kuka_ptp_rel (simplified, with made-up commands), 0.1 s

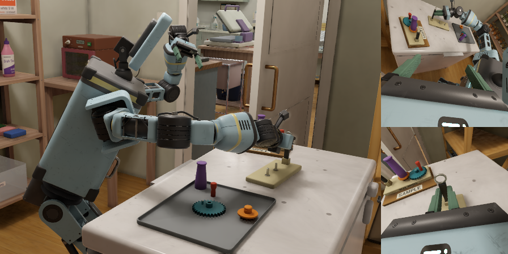R joints -46 122 66 82 -30 29 -57, 684 -302 96, 64 65 -41, 71 -70 1, 15. L joints 105 37 -11 110 -68 103 26, 401 187 320, 18 -82 -54, -85 -40 33, 110. Torso joints 406. Base. Camera 116 -1693 563, 15 95 -27, 99 -15 4

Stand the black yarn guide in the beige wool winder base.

R: PTP_REL {A1 -0.56, A2 -0.03, A3 0.18, A4 -0.02, A5 0.23, A6 -0.22, A7 -0.53}
R: GRIP(0.0)
